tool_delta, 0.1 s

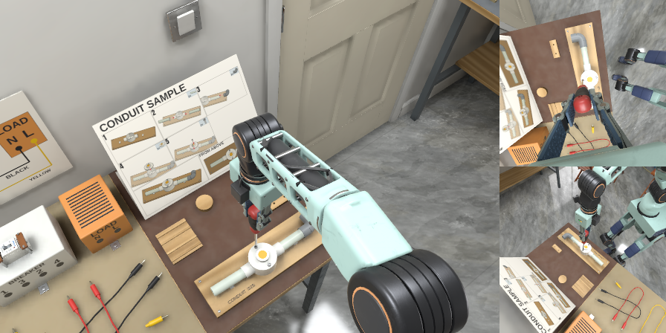R -7 849 426, -3 100 0, 63 1 -78, 31. Camera 1082, -2 84 55, 100 2 0

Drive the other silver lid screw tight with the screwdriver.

R500500504501501553496
